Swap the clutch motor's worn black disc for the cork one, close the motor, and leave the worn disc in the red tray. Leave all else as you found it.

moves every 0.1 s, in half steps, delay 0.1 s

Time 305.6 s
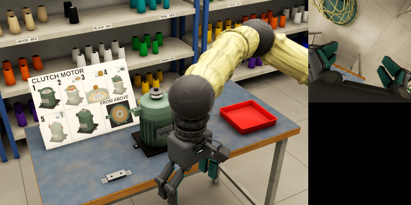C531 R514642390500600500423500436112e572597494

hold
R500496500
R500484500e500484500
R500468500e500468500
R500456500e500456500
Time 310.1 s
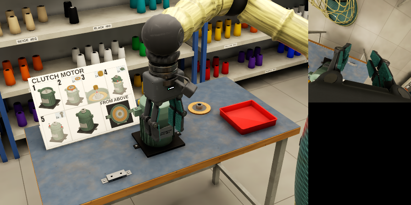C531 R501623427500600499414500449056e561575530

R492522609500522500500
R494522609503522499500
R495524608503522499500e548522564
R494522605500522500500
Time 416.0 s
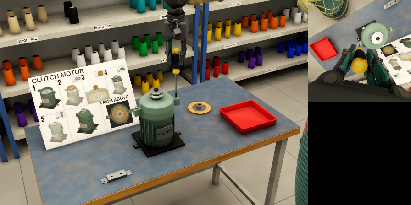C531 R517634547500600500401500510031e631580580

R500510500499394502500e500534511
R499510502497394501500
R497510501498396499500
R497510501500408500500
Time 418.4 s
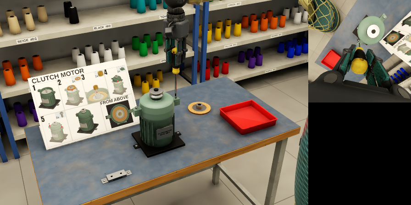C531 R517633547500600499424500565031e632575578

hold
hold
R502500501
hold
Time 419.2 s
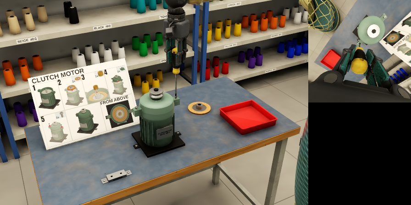C531 R517634547500600500420500560031e632576579

R497510501500400500500
R497510501500396500500e497536512
R498510499499394502500
R496510500497394501500
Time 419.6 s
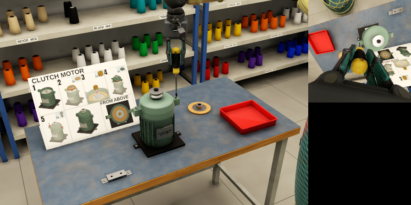C531 R517634548500600500402500481031e631581580

R496510498498396499500
R496510498500396500500
R498510499499408502500
R500510500497446501500
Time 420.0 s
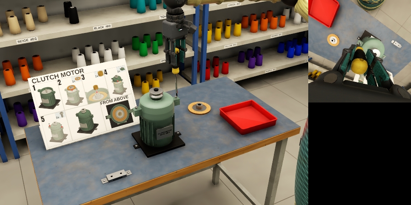C531 R516634548500600501434501425031e631585581

hold
hold
R499500497
R498490499500506500500
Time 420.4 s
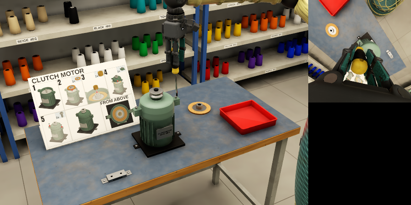C531 R516634548500600500446500416031e631585581

R497488503500542500500e499492497
R498492504500582500500e500486496
R498498504500600500500e502482495
R501498503500602500500
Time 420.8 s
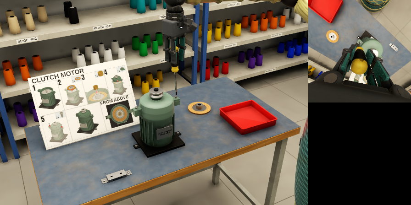C531 R516632549500600500412500452031e631583581

R504498502500602500500
R506498501500604500500
R506498501500604500500
R504498500500602500500e505478494
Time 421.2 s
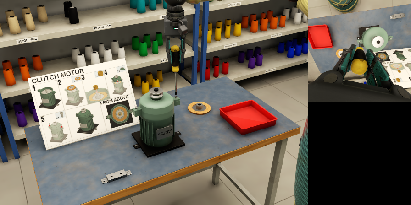C531 R517632549500600500404500528031e633577579

R503500499500590500500
R501506498500552500500
R501506498
hold
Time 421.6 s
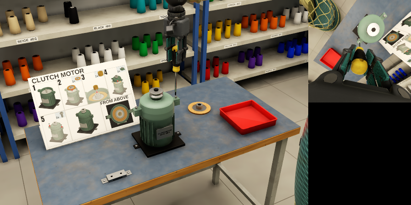C531 R517633549500600500423500564031e633575578

R500500500500500500500
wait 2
R500500500
R502502501
R503506499
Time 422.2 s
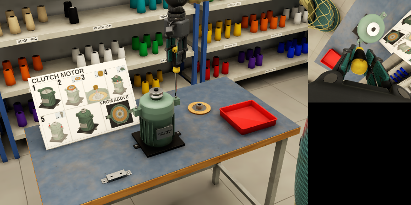C531 R518633549500600500424500564031e634575578

R501510498500494500500
R496508498500458500500
R494506499500418500500
R494506499500400500500e491532509
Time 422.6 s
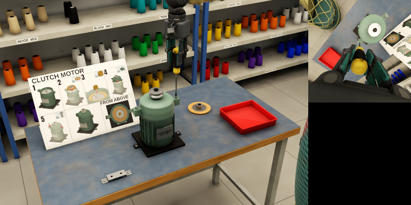C531 R518634549500600500412500547031e633577579

R494506499500396500500
R495506498498396499500
R493506497498396499500
R494506495500394500500
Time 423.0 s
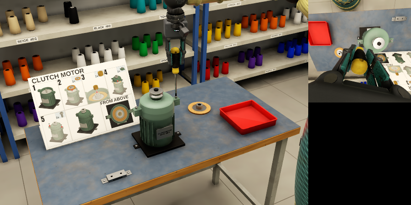C531 R516634549500600500404500472031e631582580

R496506494500394500500
R496506494500408500500e493524506
R498506495498448499500
R499506497498482499500
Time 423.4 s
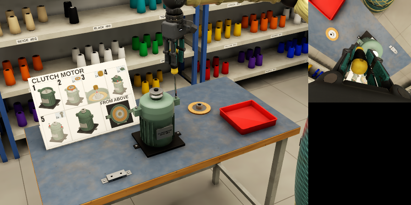C531 R515634548500600500445500416031e630586581

hold
hold
R501496498
R501486498500508500500
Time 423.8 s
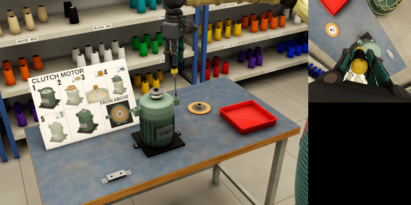C531 R515634548500600500446500416031e630586581

R502484501500544500500
R504492502500584500500
R503498503500602500500e508482497
R503498503500606500500
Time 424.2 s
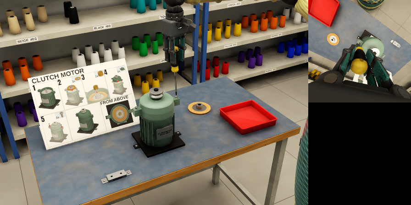C531 R516632549500600500411500454031e631582580

R505498502500606500500
R506498501500602500500
R504498500502602501500e507480494
R504500500500602500500
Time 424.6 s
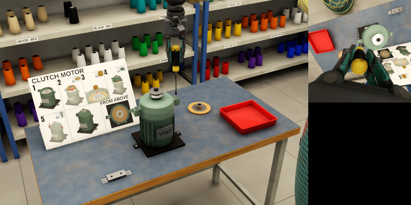C531 R517632549500600500404500529031e633577579

R505500498500602500500
R505498498500602500500
R504498495500602500500
R502498495500602500500e502476490
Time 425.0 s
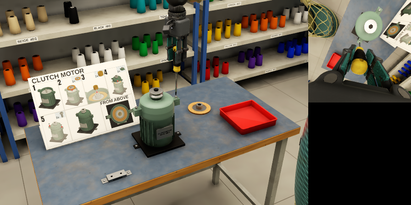C531 R518632549500600500452500588031e634571577

R502498496500602500500
R502498496500602500500
R501498494500604500500
R499498493503606499500
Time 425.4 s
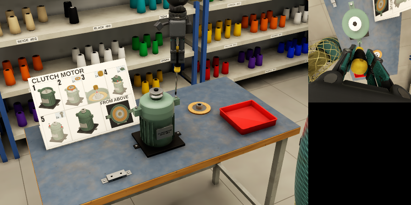C531 R519632548500600499527501596031e635565574

R497498492500606500500e497468483
R497498492500606500500
R498498495500606500500
R497500497502606501500
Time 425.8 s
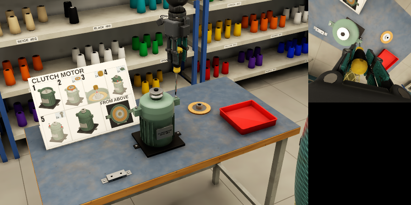C531 R518632547500600500592500539031e634557570

R494498495502608501500e493466477
R494498495500608500500
R495500498500608500500
R494498499500610500500
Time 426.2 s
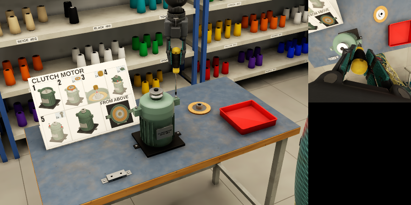C531 R517633546500600500595500470031e632549564

R495500498500586500500
R496502498500542500500
R500504500
hold
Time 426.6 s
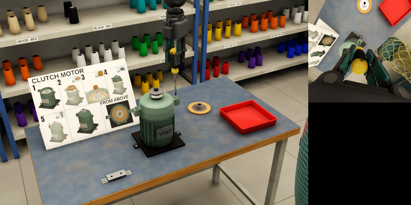C531 R516633546500600500576500435031e631544561

hold
hold
hold
hold
R500506500
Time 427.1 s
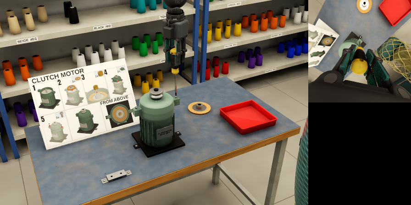C531 R516633546500600500576500435031e631544561

R500512500500492500500
R503510499500454500500
R504504500500412500500
R505504502500394500500
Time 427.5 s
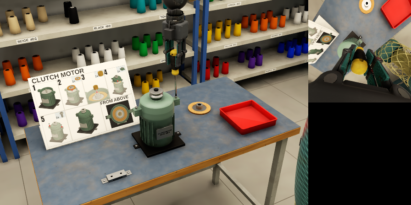C531 R516634546500600500589500455031e631548564

R505504502500392500500
R505504502500392500500e509548533
R505504502500392500500
R505504504500392500500
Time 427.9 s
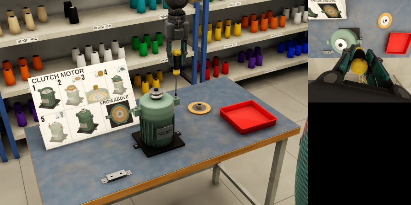C531 R518634546500600500594500533031e634557570

R503504503500392500500
R503504503500392500500
R502504505501392498500
R500504504501392498500
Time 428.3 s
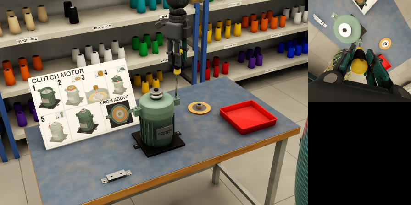C531 R518634547500600500542500591031e634565574

R500504504500394500500e499540517
R500504504500396500500
R498504505500396500500
R497504503500396500500
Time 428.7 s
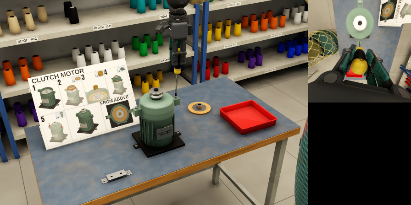C531 R519634549500600500466500594031e634572577

R495504502501396498500
R496502500501398498500
R494502499500398500500e491534511
R494502499500398500500
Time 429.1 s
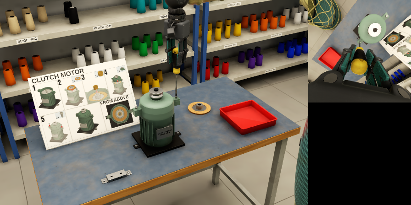C531 R518634549500600500410500544031e633577579

R494502499500398500500
R495502498500396500500
R494502495500394500500
R494502493500392500500
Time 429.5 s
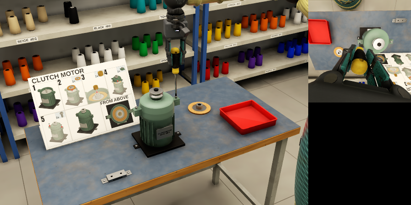C531 R516634549500600500405500468031e631582580

R496502494500394500500
R498502495498418499500e493524506
R497502497498460499500
hold
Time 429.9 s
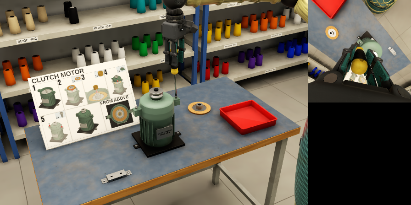C531 R516634548500600500446500416031e630586581

hold
R501502498500500500500
hold
hold
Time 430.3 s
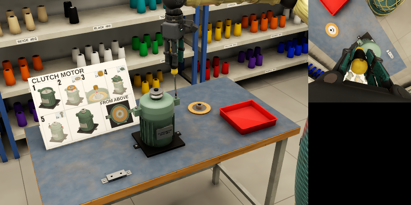C531 R516634548500600500447500415031e630586581

R499486497500504500500
R499474502502510501500
R498474519506530505500
R495492540510548507500
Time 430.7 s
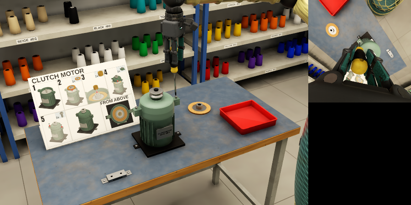C531 R515631549499600501442500418031e631583581

R493522565514560508500
R489548583516564507500
R489560592516566507500
R490560590516566507500e496520505
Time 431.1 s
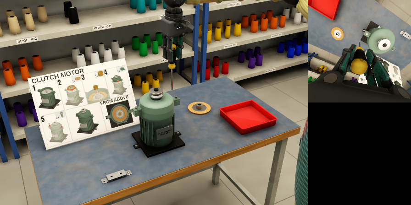C531 R514638564497599512412503452031e632584581

R492560591517566506500e488522503
R492560591518566504500e478520501
R490560590519566502500
R491560588518566499500
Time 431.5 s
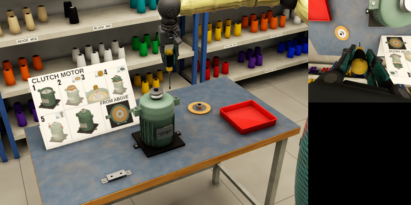C531 R512651584503597524400503500031e628588581

R491560588518566495500
R491560588519566493500
R491560588517566492500
R491562588517566492500
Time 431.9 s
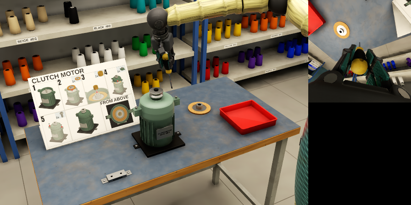C531 R510664603521593530413504548031e614594578

R492560586518566490500
R491558582516562490500
R492554562512548492500
R491550540511532496500
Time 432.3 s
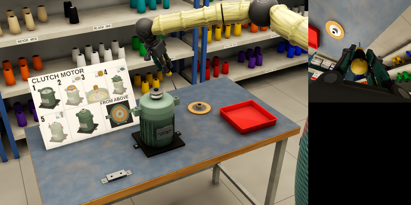C531 R508677621540588524445503583031e595605571

R492550518507516499500
R488550501502506501500
R479550488496500509500
R466548482492500518500
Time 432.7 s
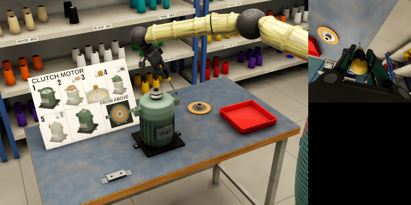C531 R505689624542588521454500589031e590613568

R462550478487500525500
R460550477485498528500
R463552479485498528500
R467552481486500526500
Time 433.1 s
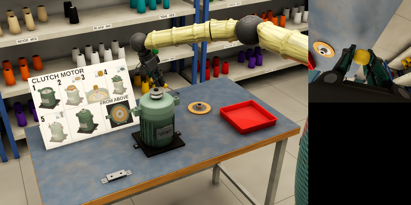C531 R497700620525596513454500589031e591619570

R472552485488500527500
R479550488488500525500
R484540491488500521500
R490534493491500516500
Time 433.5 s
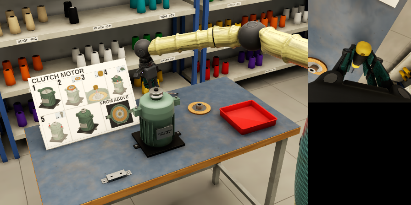C531 R492710618511599505454500589031e595626572

R492530494494500513500
R494528495495500511500
R495524496496500509500
R496522498497500507500
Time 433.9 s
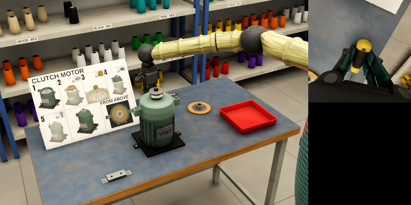C531 R491716617503600501454500589031e597630573

R496514498498500505500
hold
R501500498
hold
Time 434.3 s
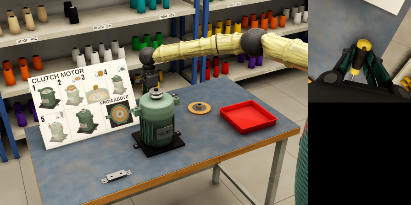C531 R490718616500600500454500589031e598631573

R500500500500500500521
hold
hold
hold
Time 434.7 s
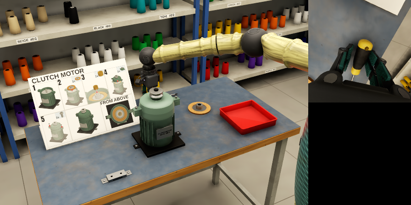C531 R490718616500600500454500589052e598631573

hold
hold
R505484502e508498506
R509464504500500500520
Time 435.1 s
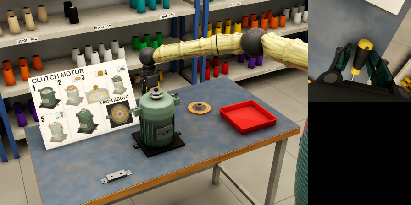C531 R490717617500600500454500589052e599631574

R511446505
R508432501
R504416500
R502402496
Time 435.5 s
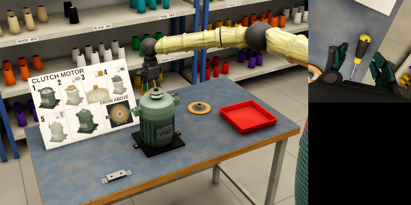C531 R492703618500600500454500589072e603624576

R500400480
R502406461
R505420441
R506432424
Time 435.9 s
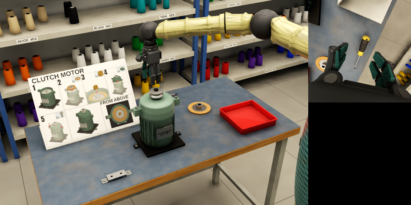C531 R493683610500600501454499589072e608612578

R505442412
R504446409
R504448409e516474503
R506448410
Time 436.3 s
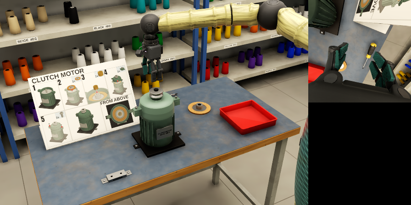C531 R494671591500600501454499589072e613604580

R506448410
R504446409
R505446408
R505448408
